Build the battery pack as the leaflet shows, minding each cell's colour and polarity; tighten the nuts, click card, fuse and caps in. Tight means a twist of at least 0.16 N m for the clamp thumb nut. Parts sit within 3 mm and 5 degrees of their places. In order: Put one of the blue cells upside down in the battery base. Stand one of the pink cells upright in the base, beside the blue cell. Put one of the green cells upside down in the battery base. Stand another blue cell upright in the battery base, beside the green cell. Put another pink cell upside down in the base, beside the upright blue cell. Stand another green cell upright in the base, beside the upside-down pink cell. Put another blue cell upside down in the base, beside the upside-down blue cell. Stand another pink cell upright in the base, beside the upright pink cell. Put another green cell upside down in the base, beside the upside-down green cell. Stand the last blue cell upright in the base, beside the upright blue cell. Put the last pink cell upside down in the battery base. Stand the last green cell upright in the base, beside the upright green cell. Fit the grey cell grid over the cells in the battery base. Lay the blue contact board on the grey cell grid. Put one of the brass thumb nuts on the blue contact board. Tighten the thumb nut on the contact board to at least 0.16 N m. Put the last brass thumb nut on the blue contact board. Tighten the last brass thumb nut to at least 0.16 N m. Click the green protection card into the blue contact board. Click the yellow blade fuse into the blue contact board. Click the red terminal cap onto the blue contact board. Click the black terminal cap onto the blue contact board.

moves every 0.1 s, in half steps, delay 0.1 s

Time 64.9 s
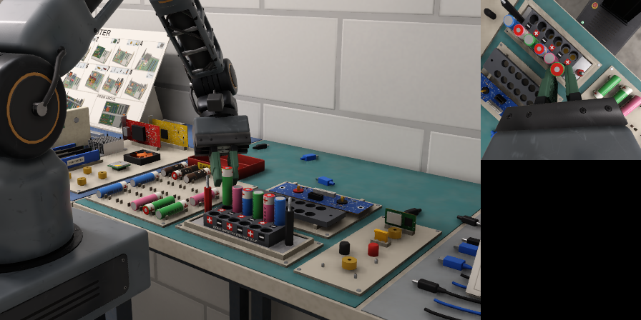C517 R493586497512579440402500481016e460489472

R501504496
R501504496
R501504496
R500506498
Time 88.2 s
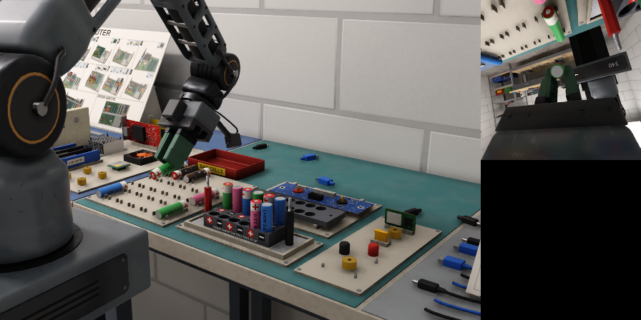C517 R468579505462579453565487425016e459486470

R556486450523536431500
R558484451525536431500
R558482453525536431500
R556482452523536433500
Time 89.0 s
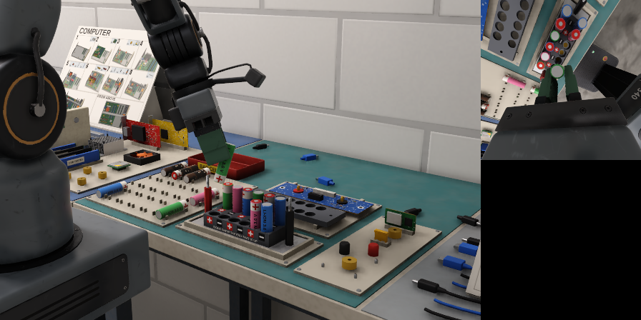C517 R492572484538591487497487401016e447462441

R530548474512518463500
R519564485508512477500
R509566493504506488500
R503542496
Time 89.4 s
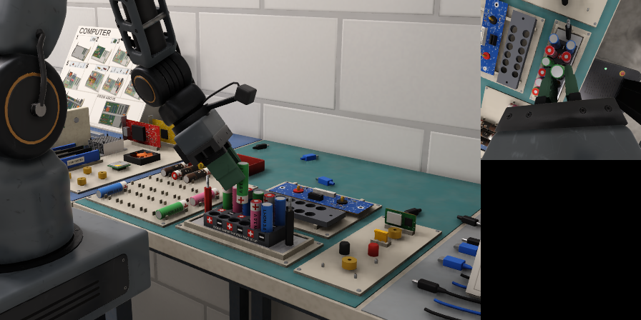C517 R498581478559580488481499402016e450466449

hold
R500500500
hold
hold
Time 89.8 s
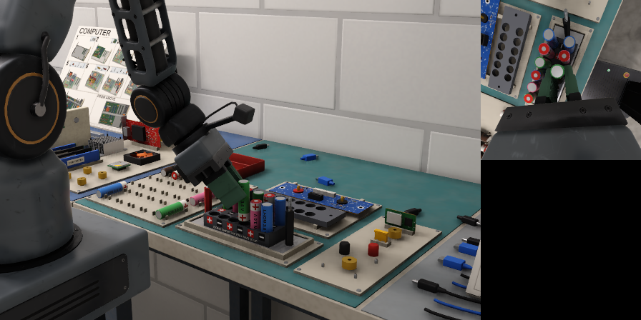C517 R499586478560579488481500402016e452469453

hold
R502502498
R502504498
R502510500
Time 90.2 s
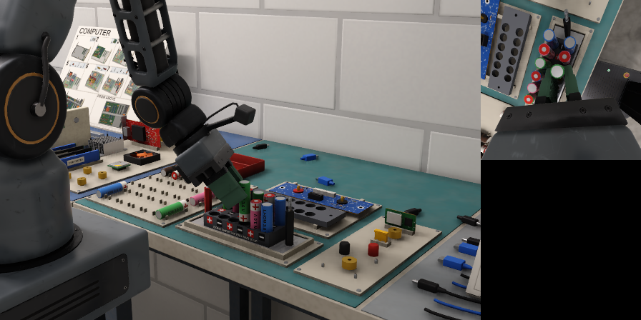C517 R499586478560579488481500402016e453470453

R500514500
hold
hold
hold
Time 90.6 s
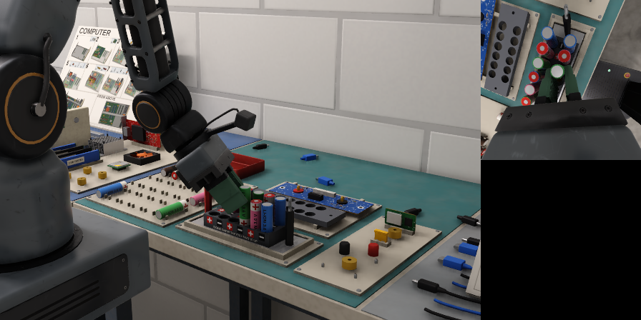C517 R499588478560579488481500402016e454471455

R500512500
R500524500500500500510
R502522500500500500506
R502512500
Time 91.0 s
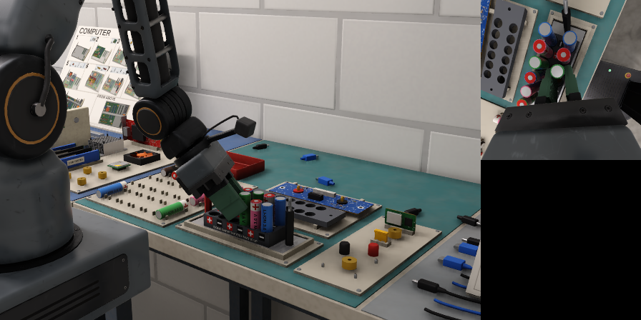C517 R499592478560579488481500402016e455473457

hold
hold
hold
hold
hold
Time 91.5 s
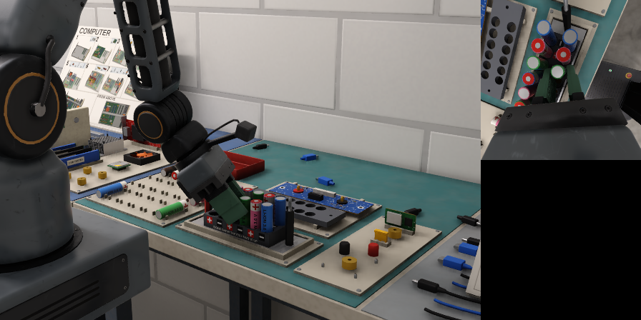C517 R499592478560579488481500402022e455474458

hold
R498468500
R495436503500498502500
R483422516496494512500
R469426530490488523500
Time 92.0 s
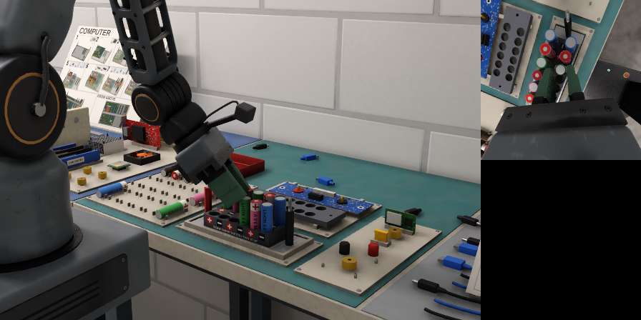C517 R498583478559580488482499402022e452469453

R452452545486482534500
R436480557483476546500
R422504569479470555500
R413518577478468561500
